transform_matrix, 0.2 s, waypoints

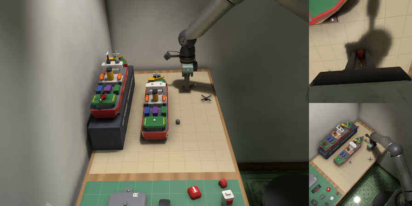R 583 -244 16, 1 0 -100, -1 -100 0, 25. Camera 660 850 649, 6 -83 -55, -100 -3 -6
matrix: 1.000 -0.014 0.006 0.583 -0.014 -1.000 0.003 -0.244 0.006 -0.003 -1.000 0.016; gripper: 0.025

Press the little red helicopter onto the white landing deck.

matrix: 1.000 -0.014 0.007 0.582 -0.014 -1.000 0.003 -0.244 0.007 -0.003 -1.000 0.014
